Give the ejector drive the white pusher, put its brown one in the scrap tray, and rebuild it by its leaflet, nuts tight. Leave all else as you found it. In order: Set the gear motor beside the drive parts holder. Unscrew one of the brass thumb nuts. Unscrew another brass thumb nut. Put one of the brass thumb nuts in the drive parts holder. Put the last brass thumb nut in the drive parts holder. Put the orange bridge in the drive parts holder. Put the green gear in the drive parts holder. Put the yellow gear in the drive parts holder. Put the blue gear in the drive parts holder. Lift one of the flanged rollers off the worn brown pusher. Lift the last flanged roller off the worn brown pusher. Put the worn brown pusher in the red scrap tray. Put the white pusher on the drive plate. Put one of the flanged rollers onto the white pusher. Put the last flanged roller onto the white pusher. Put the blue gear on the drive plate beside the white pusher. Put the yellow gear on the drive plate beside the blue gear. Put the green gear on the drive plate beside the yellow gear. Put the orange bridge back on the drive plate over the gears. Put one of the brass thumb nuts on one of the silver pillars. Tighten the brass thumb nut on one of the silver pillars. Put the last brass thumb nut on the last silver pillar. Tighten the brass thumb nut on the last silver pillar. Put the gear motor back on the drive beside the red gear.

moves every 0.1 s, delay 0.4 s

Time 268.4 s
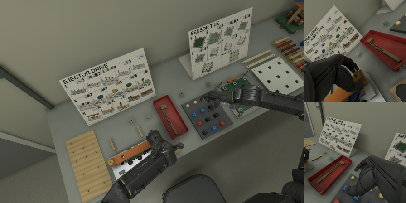C566 R564696332460587471441500581032t513509605i512570605m505536562r492534556l482533550e667659300 L507716296500600500545500411031t512482605i520439606m506439605r492466555l482468550e467648225

L469499484
L474500480e487502473
L490500471e490499476
L508500472t492491499
L521500486t498497499
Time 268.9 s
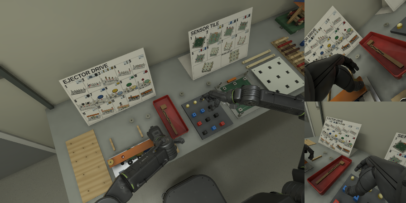C566 R565696333459586470441500581032t513509605i512570605m505536562r492534556l482533550e667659300 L505716299500600500545500411031t517483605i520439606m506439605r492466555l482468550e466648224

L526499501t500499500
L529499508i500503499
L525499514t501501500i501508499
L513500525i500509498e513499525
L497500527i500504499m501508499e508500516
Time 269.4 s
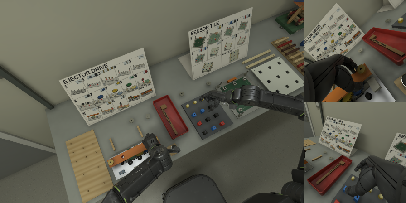C566 R564696332460587470441500581032t513509605i512570605m505536562r492534556l482533550e667659300 L502716291500600501545501411032t511482604i520436606m506439605r492466555l482468550e463648217

L482499514i499500500m500505499e499501499
L473500497i500498501m500501500e490501482
L467500488
L473500481m500499500
L491500472t492494500
